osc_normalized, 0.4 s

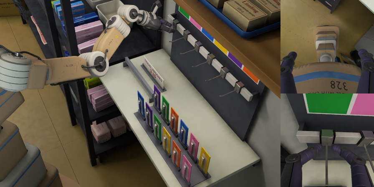R 689 -507 266, 67 -52 -53, -60 -80 2, 18, tips 0 -18 146, 0 17 147. L 283 -26 437, 0 0 -100, 0 -100 0, 126, tips 0 75 146, 0 -74 147. Base. Camera -442 -917 1124, 61 30 -73, 45 -89 1

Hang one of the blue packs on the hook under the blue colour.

[0.000, 0.000, 0.000, 0.000, 0.000, 0.000, 0.72, 0.000, 0.000, 0.000, 0.000, 0.000, 0.000, 0.000, 0.002, 0.000, 0.000, 0.000, 0.000, -1.00, 0.000, 0.000, 0.000, 0.000, 0.000, 0.000, 0.000, 0.000, 0.000]
